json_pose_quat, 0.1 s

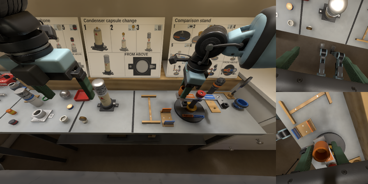R 500 -197 154, 0 1 -100, 97 -23 0, 47. L 383 199 261, 0 0 -100, 0 -100 0, 110. Base. Head 1 49. Camera 218 1 464, 66 1 -75, 2 -100 0
{"right": {"position": [0.500, -0.197, 0.154], "rotation": [0.002, -0.784, -0.621, -0.003], "gripper": 0.047}, "left": {"position": [0.383, 0.199, 0.261], "rotation": [0.002, 1.000, 0.000, -0.001], "gripper": 0.110}, "base": [0.000, 0.000, 0.000], "head": [0.018, 0.851]}

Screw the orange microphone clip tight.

{"right": {"position": [0.499, -0.196, 0.155], "rotation": [0.001, -0.778, -0.628, -0.006]}, "head": [0.021, 0.850]}
